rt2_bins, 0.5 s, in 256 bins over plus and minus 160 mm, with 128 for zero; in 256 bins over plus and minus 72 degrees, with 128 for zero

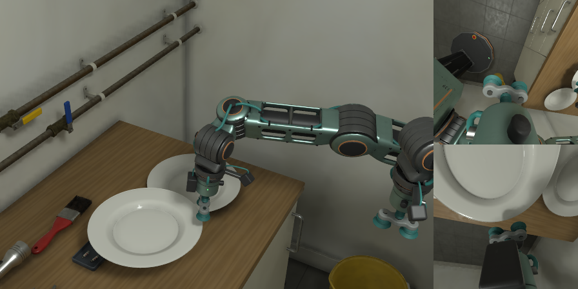R 711 -411 159, 11 -3 -99, -29 -96 0, 40. L 452 -78 346, 0 -7 -100, 71 -70 5, 40. Camera 986 500 1019, -26 -77 -58, -95 30 3

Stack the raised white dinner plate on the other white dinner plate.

0 132 129 125 128 128 131 0 128 128 128 128 128 128 0
